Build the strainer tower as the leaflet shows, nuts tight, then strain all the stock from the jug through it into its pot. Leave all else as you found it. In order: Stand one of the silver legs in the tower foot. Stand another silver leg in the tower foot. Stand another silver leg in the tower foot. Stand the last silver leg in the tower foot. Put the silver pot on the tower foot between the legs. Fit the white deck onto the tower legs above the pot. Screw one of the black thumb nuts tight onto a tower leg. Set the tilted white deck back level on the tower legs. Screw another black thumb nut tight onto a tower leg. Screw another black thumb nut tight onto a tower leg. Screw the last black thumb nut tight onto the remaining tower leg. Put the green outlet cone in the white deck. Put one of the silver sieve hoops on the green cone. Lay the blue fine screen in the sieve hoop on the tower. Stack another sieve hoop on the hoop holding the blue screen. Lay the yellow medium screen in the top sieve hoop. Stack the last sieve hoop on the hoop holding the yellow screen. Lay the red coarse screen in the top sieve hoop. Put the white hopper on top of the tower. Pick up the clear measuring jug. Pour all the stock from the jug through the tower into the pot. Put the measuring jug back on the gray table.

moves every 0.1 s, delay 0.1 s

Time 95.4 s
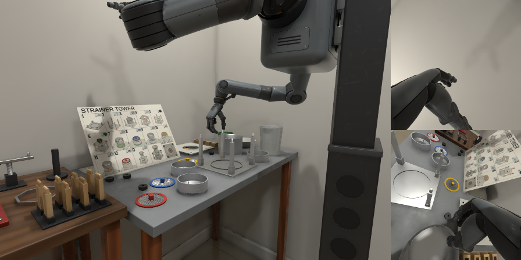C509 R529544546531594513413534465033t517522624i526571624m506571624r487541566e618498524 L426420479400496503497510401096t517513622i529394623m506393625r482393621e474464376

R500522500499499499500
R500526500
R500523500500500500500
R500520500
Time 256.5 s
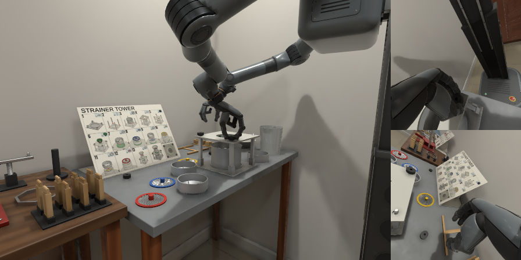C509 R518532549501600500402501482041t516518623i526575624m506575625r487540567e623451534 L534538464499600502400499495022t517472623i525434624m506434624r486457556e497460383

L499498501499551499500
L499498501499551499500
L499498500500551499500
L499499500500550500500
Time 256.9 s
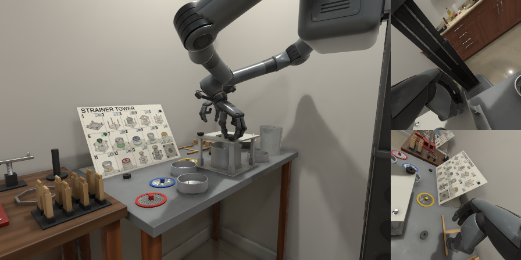C509 R518532549501600500402501482041t516518623i526575624m506575625r487540567e623451534 L534538464501600501425500566022t517472623i525434624m506433624r486457556e500459402

L500500500500549500500
L499500500499550499500
L499500499499549499500
L499500499499544500500
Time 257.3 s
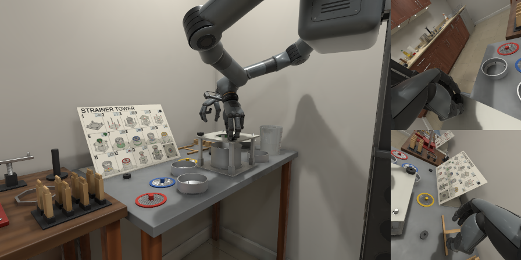C509 R519531549501600500402501482041t516518623i526575624m506575625r487540567e623451534 L534538465502600501492499600022t517472623i525434624m506433624r486457556e504456414

L499500499500536500500
L499500499500520500500
L499500499500506500500
Lt501488497i500504499m500504499
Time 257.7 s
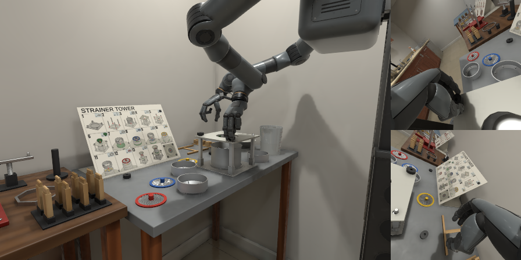C509 R519531549501600500402501482041t516518623i526575624m506575625r487540567e623451534 L535538465502600500543499590022t517473623i525435624m506434624r486457556e505453419

hold
Lt501492498i500503499m500503499
L499498498t500498500i500501500m500501500e498494502
L499497498500500501500t500501500i500499500m500500499e498490505
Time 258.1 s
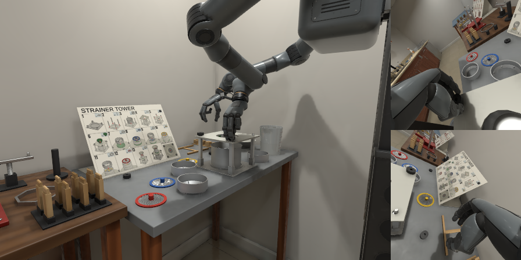C509 R519532549501600500402501482041t516518623i526575624m506575625r487540567e623451534 L535538465501600500544499590023t516473623i525435624m506434624r486457556e505452419

L500496498t500501500m500499500e498489505
L501496498500497501500t501500500i500497500m500497500e499488507
L501498498500483501500t501501499i500497500m500496500e498487505
L500500499501467500500t500502499i500496500m500496500
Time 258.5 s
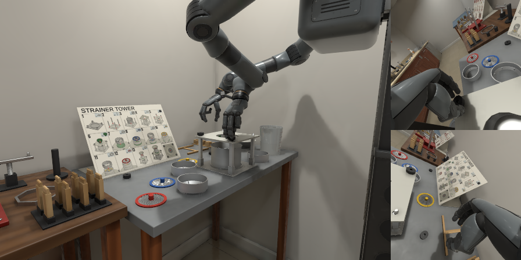C509 R518531549501600500402501482041t516518623i526575624m506575625r487540567e623451534 L535537464500600500543500590028t516477624i525433624m506433624r486457556e504448421

L500500500501457500500t500502499
L500500499500452500500i500498500e493509483
L499500499500450500500i500498500m500499500r500501504
L500501500501450501500i500498500m500499500r500501505
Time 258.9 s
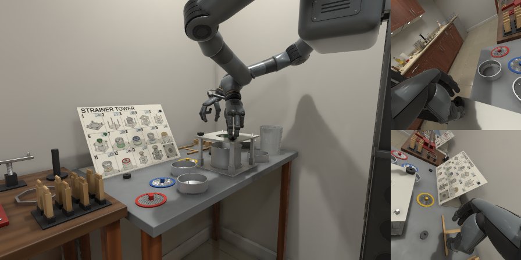C509 R518531549501600500402501482041t516518623i526575624m506575625r487540567e623451534 L534537464500600500485500599034t516479623i526430624m506429624r486457556e502449417

L501501499501450501500t500500501r500501505
L501500499501450500500r500501505
L500500499500450500500r500501505
L500501499500450501500r500501504
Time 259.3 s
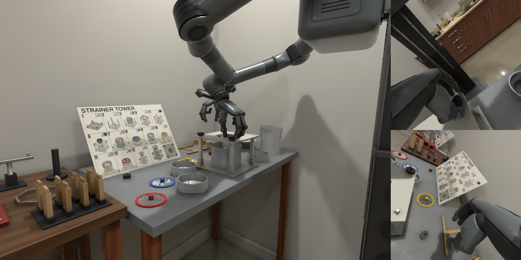C509 R518532549501600500402501482041t516518623i526575624m506575625r487540567e623451534 L534537464500600500420500561036t516479623i526428624m506428624r487459562e497453404

L500501499501450501500
L500501499501450501500r500500501
L500501499501450501500
L500501499501450501500
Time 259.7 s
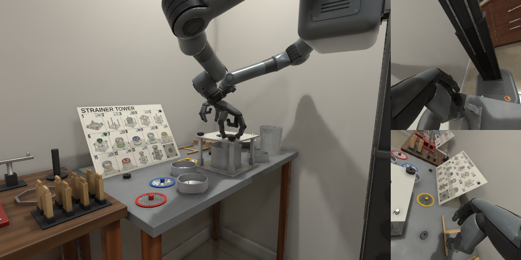C509 R518532549501600500402501482041t516518623i526575624m506575625r487540567e623451534 L533537464500600499401500488036t516479624i526428624m506427624r487460566e494454384

L500501499501450502500
L501501499501452502500
L502501500501453501500e528531457
L502500501501453502500
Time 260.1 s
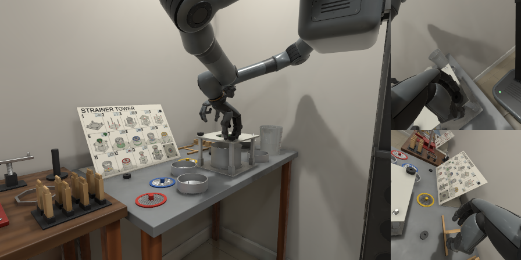C509 R518531549501600500402501482041t516518623i526575624m506575625r487540567e623451534 L533537464500600499442499419036t516479624i526427624m506427624r487460566e500461361

L503500501501451502500
L502499502501450502500
L501499502501455503500e564544488
L501499501501461503500
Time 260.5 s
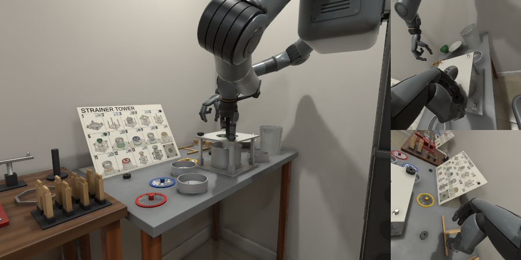C509 R518531549501600500402501482041t516518623i526575624m506575625r487540567e623451534 L533537464502600499502499400036t516479624i526427624m506428624r487459566e517476352

L501499501500476502500
L500500501500491502500
hold
hold
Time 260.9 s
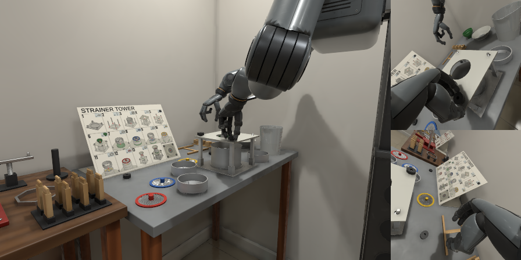C509 R519531549501600500402501482041t516518623i526575624m506575625r487540567e623451534 L533537464500600500540500408036t516479624i526427624m506428624r487459566e533486351

Lt501497500i500501500m500502500
L501500502t501494500i500504500m500504500
L501501504500501500500m500504500
L501501503500502499500t500495500i500504500m500504500
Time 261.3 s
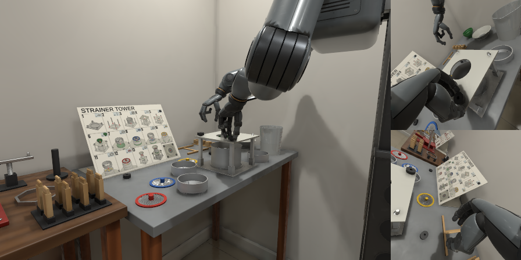C509 R518531549501600500402501482041t516518623i526575624m506575625r487540567e623451534 L533537464500600500540500408032t517477624i526429624m506429624r487459566e533486351

L500501501500504500500t500501500i500504500m500504500
L499501500500517500500i500504500m500504500
L499501499500532499500t500494499i500501500m500501500
L498500499500542499500t501486497i500503499m500502499r500500497
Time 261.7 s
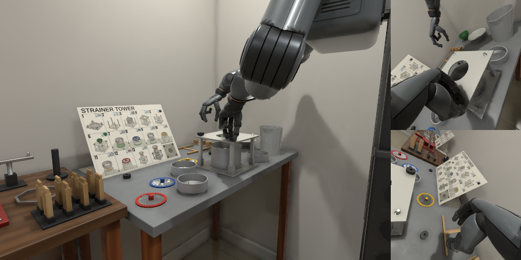C509 R519531549501600500402501482041t516518623i526575624m506575625r487540567e623451534 L533537465500600500528500404026t517476624i525433625m506434624r487459566e529484352

L497500499499548498500t501480494i500506498m500505497
L496500499499551498500t501483495i499508498m500506497r500500497
L496499499500550498500t500483495i499510497m500508497r500500497
L496498500500550499500t500485496r500500497
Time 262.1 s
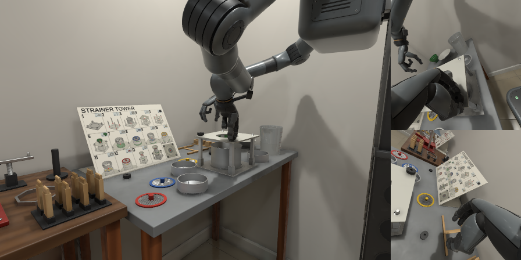C509 R518531549501600500402501482041t516518623i526575624m506575625r487540567e623451534 L534538465499600500460499409022t518471623i525432625m506434624r487459563e504466359

L497497500500551499500r500500497
L498497500500551499500r500500497
L499496500501552498500
L499496500500552498500r500499498
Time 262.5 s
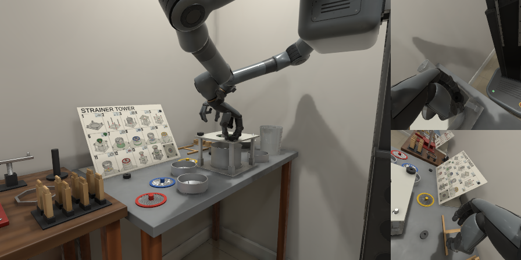C509 R519532549501600500402501482041t516518623i526575624m506575625r487540567e623451534 L533538465498600501408499461022t518471623i525432624m506434624r487459560e493453378

L499496500500551498500
L499496500500552498500
L499497500500551499500m500509497r500499499
L499498500500551500500
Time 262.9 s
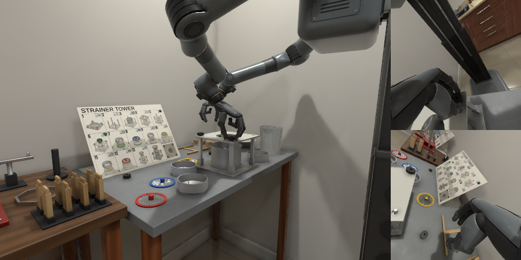C509 R518532549501600500402501482041t516518623i526575624m506575625r487540567e623451534 L534538465502600502411500546022t517471623i525432624m506434624r487458558e497454401

L499498500500551499500
L498498500500551499500
L498498500500550500500
L498499500499549500500
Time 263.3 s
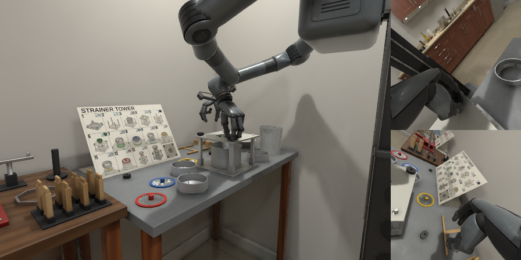C509 R519531549501600500402501482041t516518623i526575624m506575625r487540567e623451534 L534539465503600502460500592022t516471623i525432624m506434625r487458557e501453412

L498499500499545500500
L498499500500537500500
L498499499500521500500
L497499499500507500500t504484496i499509498m500510496r500499499
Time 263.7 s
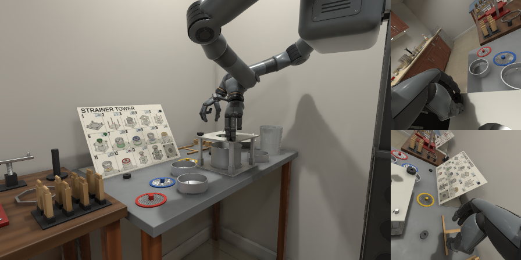C509 R519531549501600500402501482041t516518623i526575624m506575625r487540567e623451534 L535539465503600500526500597021t515471623i525433624m506434625r487458557e505450420

hold
hold
L498497499500499501500t503488497i500505499m500506498
L498496499500500502500t501496499i500501499m500501499
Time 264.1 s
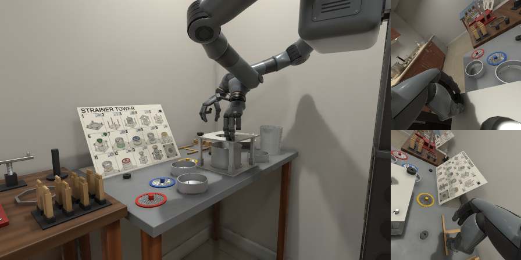C509 R519531549501600500402501482041t516518623i526575624m506575625r487540567e623451534 L535539465504600499532500595022t516472624i525434624m506435624r486457556e505450420

L498495499501501503500t499500500i500499500m500499500e498491504
L499494499501498503500t500501500i500498500m500498500e498486506
L499496498501483502500t500501500i500497501m500498500e497490502
L500499498501466501500t500501500i500497500m500498500e496501494
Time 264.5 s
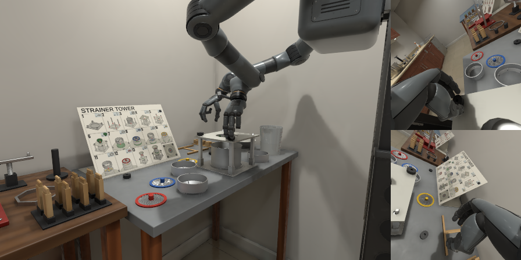C509 R518531549501600500402501482041t516518623i526575624m506575625r487540567e623451534 L534537465500600500533500594025t515475624i525433624m506433625r486457556e504447422

L500501500501455500500t501505500i500495500m500495500r500501502
L501501500500449500500r500502506
L500501499500448500500i500498500r500503506
L500500499501447500500i500499500r500502507
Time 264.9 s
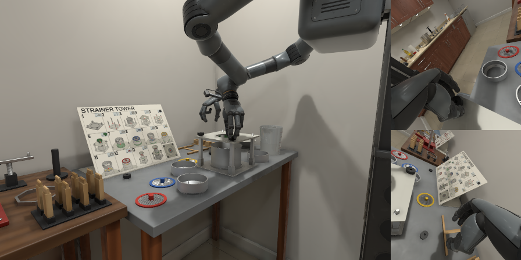C509 R518532549501600500402501482041t516518623i526575624m506575625r487540567e622451534 L534537465499600500471500596033t516478624i526428624m506429625r487458558e502449417

L500500499501447501500t501500500r500501505
L501501499500447501500
L501501499501447501500r500500502
L500501499501447501500
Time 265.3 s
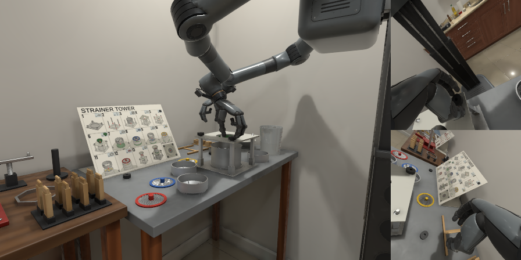C509 R518531549501600500402501482041t516518623i526575624m506575625r487540567e622451534 L534537465499600499411500545036t517479624i526427624m506427625r487460566e496453401

L500501499501447501500e492499450
L500501499501447501500
L500501499501449501500
L500502499501451502500
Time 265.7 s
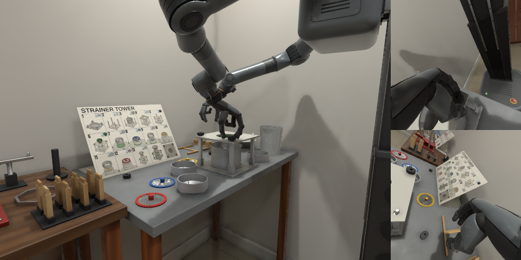C509 R518532549501600500402501482041t516518623i526575624m506575625r487540567e623451534 L533537465500600499406499467036t517479624i526427624m506427625r487460567e493453380

L501501500501452502500e516518457
L502500501502454501500i500502500
L503500501502452501500
L504500502501450502500i500501500e556553466
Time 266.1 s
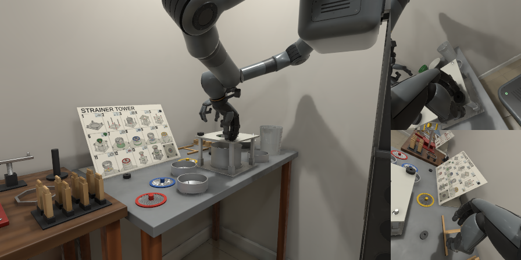C509 R518531549501600500402501482041t516518623i526575624m506575625r487540567e623451534 L532537464501600499460499408036t517479624i526427625m506427625r487460567e504465358

L503499501501451502500e563553476
L501499501501455503500
L501499501501467502500
L500499501500485502500
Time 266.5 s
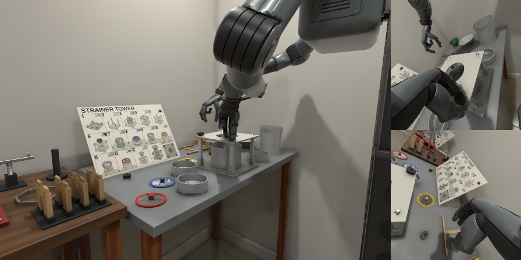C509 R519531549501600500402501482041t516518623i526575624m506575625r487540567e623451534 L532537464501600500522500402035t517479624i526428625m506427625r487460567e523481352

L500500501500497501500
hold
hold
L502500500t500494500i500504500m500505500
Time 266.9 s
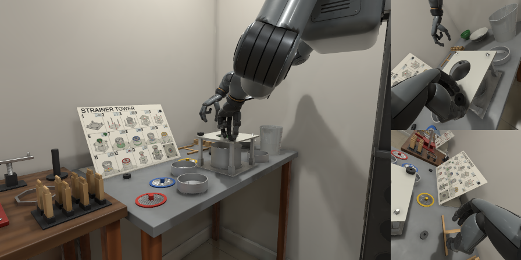C509 R518532549501600500402501482041t516518623i526575624m506575625r487540567e623451534 L532537465501600500535500406035t517479624i526428625m506427625r487460567e528484352

L504502501500501501500
L504502502500502501500t500494500i500505500m500505500
L502501501500502501500t500500499i500505500m500505500
L500501500500510500500t500497499i500501500m500502499
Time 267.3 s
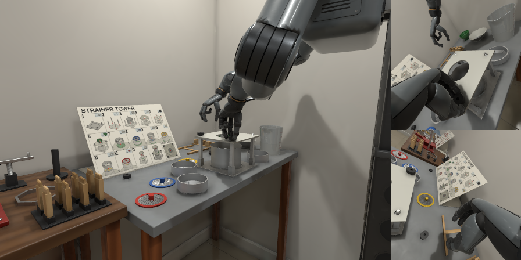C509 R519531549501600500402501482041t516518623i526575624m506575625r487540567e623451534 L533537465500600500534500406027t517475624i525431625m506432625r487460567e529484352

L499501500500525499500t501489497i500503499m500504498r500500498
L498501499500538499500t502482495i500506498m500505497r500500497
L498500499499546499500t501482495i499508498m500506498
L497500499499549499500i499509498m500507498r500500497
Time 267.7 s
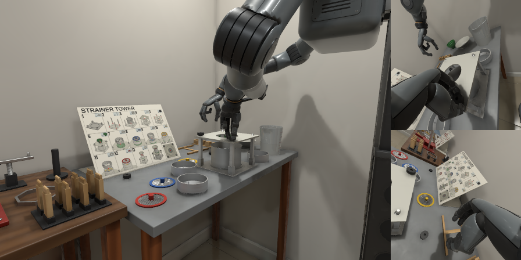C509 R519531549501600500402501482041t516518623i526575624m506575625r487540567e623451534 L534538465499600500500500400022t517472623i525432624m506435624r487460565e517477353

L496499500500551498500r500500497
L496499499500551498500t501485496
L497499500499550498500r500500497
L498498500499551498500
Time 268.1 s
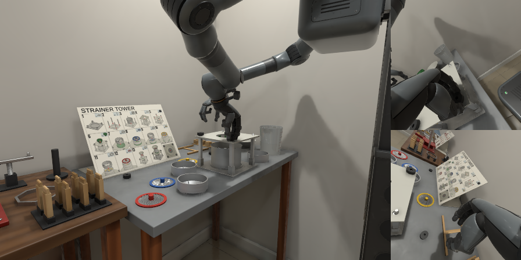C509 R518531549501600500402501482041t516518623i526575624m506575625r487540567e623451534 L534538465499600501431500427022t517471623i525432625m506435624r487460561e495455369

L499497501500552498500
L499497501500552498500t500485496r500499498
L499497501500552498500
L499497501500551499500
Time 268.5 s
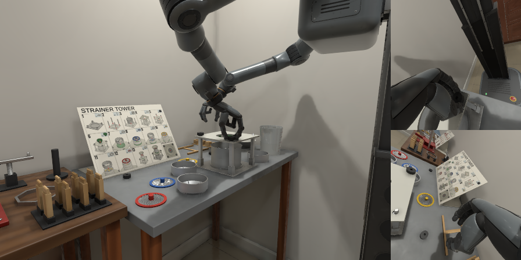C509 R518532549501600500402501482041t516518623i526575624m506575625r487540567e623451534 L534538465500600502400500495022t517471623i525432625m506435624r487460559e493451388

L499497501500552499500i499510497m500508497r500499499
L499497501500552500500
L499498501499552500500
L498498501499551500500r500499499
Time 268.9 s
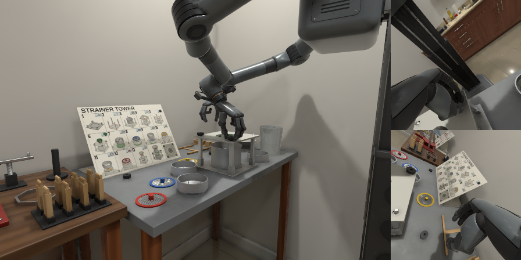C509 R518531549501600500402501482041t516518623i526575624m506575625r487540567e623451534 L534538465502600502426500567021t517471623i525432625m506434624r487458557e498452406

L499499500499550500500
L499499500499548500500
L499499500499543500500
L498499500500530500500
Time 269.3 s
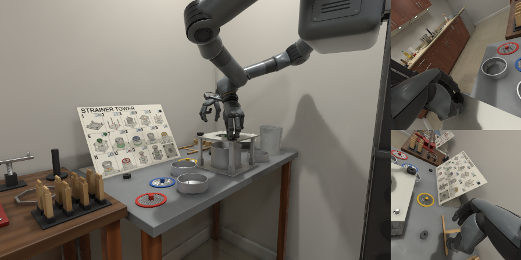C509 R519531549501600500402501482041t516518623i526575624m506575625r487540567e623451534 L535539465502600500492500600021t516471623i525432624m506434624r486457557e504451419

L498499500500514500500
hold
hold
Lt503486496m500509496
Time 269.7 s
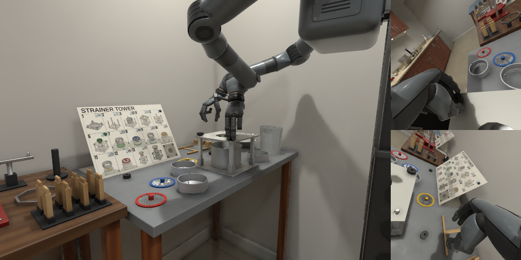C509 R519531549501600500402501482041t516518623i526575624m506575625r487540567e623451534 L535539465502600499521500598021t515471623i525433624m506434624r486457556e505449421

L498499500500499501500t502493498i500504499m500504498
L498497499t500499500i500500501m500501500e499495502
L498496499501500502500t500501500i500499500m500499500
L499496499501501502500t500501500i500498500m500498500
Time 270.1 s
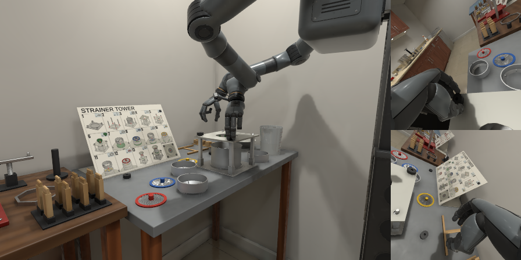C509 R519531549501600500402501482041t516518623i526575624m506575625r487540567e623451534 L535538465501600499521501598024t515473623i525432625m506433625r486457556e505449422

L500497499501492501500t500501500i500497500m500498500
L500498499500475501500t500501500i500496500m500498500
L500500499500460501500t501505500i500496500m500495500r500501504
L501501499501452501500i500498500m500496500r500501505
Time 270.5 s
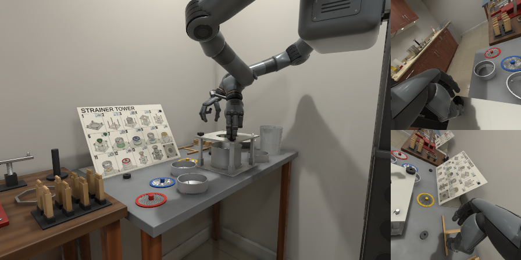C509 R518531549501600500402501482041t516518623i526575624m506575625r487540567e623451534 L534537465499600500497500600029t515475623i526429625m506431625r486457557e504449420

L500501499501448500500r500501505
L500500499501447500500r500501505e486506468
L500500500500447501500t501501500r500501505
L501500500500447501500r500501504
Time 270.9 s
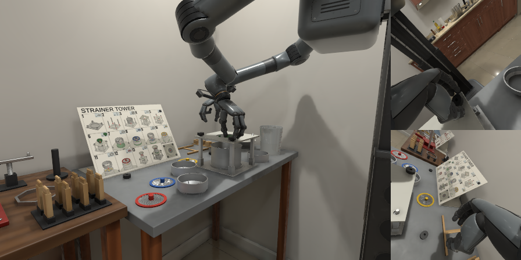C509 R518532549501600500402501482041t516518623i526575624m506575625r487540567e623451534 L534537465499600500427500568035t516479623i526427625m506427625r487459563e499453409

L501501499501447500500e488503454
L501501499501446501500
L500501499501447501500
L500501499501447501500
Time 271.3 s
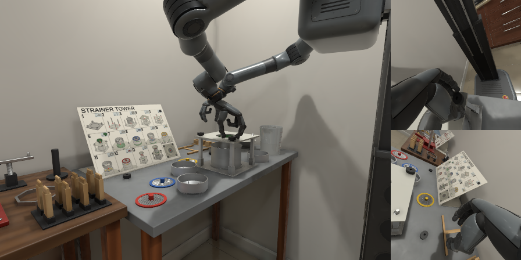C509 R518531549501600500402501482041t516518623i526575624m506575625r487540567e623451534 L534537465499600499400499494036t517479623i526427625m506427625r487460566e494454390

L500501500501447502500
L501501500501450502500
L502501501501452501500
L503501501502454501500e531535458
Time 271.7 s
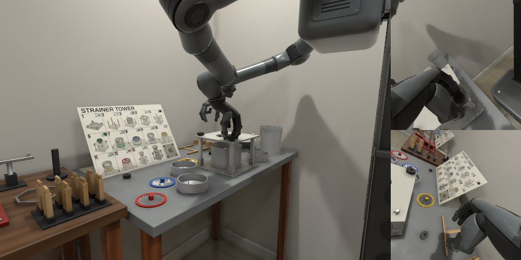C509 R518531549501600500402501482041t516518623i526575624m506575625r487540567e623451534 L533537465500600498440499420036t517479623i526427625m506427625r487460566e497457366

L503500501502454501500
L503500501501450502500
L503499502501448502500
L502499502501452503500
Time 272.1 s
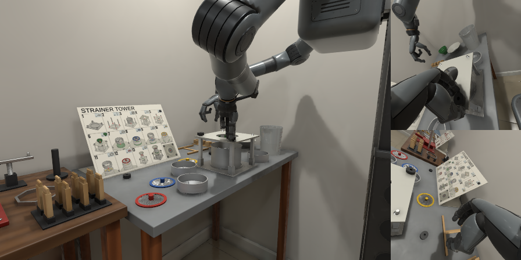C509 R518531549501600500402501482041t516518623i526575624m506575625r487540567e622451534 L533537465502600499500499400036t517479623i526427625m506427625r487460566e512473355

L501499501500460503500
L501499501500476502500
L500499501
hold
